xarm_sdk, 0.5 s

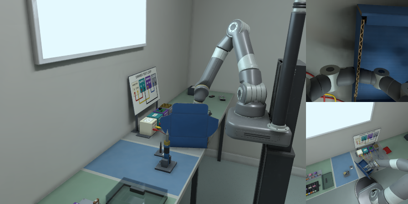R 384 -152 843, 17 11 -98, -29 96 6, 0, tips 0 -13 157, 30 100 174, 0 7 159, -30 95 176. Base. Camera 135 1336 1506, 31 -90 -30, -94 -33 2
arm.set_servo_cartesian([383.8, -152.5, 843.3, 176.6, 11.1, -163.9])
arm.set_gripper_position(0)
arm.move_thumb(0.0, -12.5, 157.2)
arm.move_index(30.3, 100.4, 174.4)
arm.move_middle(0.0, 7.1, 159.4)
arm.move_ring(-30.3, 94.5, 175.8)
base.move(0.0, 0.0, 0.0)

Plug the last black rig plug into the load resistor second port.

arm.set_servo_cartesian([380.1, -163.8, 843.5, 176.9, 11.2, -183.3])
arm.set_gripper_position(1)
arm.move_thumb(0.0, 8.1, 141.8)
arm.move_index(30.3, 100.0, 174.6)
arm.move_middle(0.0, -25.5, 131.9)
arm.move_ring(-30.3, 94.7, 175.7)
base.move(0.1, 0.0, 0.0)
